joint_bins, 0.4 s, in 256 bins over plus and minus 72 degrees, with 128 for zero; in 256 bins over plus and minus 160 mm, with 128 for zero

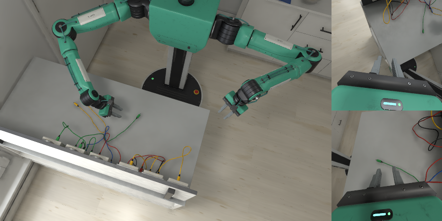R joints 80 52 -96 96 121 -59 -72, 573 -188 147, -13 63 -77, 98 20 0, 32. L joints 117 82 -106 127 100 -73 11, 475 341 323, 27 -28 -92, -56 -82 9, 31. Torso joints 726. Base. Camera 1031 149 1468, -39 -7 -92, -30 95 6

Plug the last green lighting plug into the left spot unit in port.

125 109 128 115 130 101 92 75 128 128 128 128 128 128 128 71 127 128 128 128
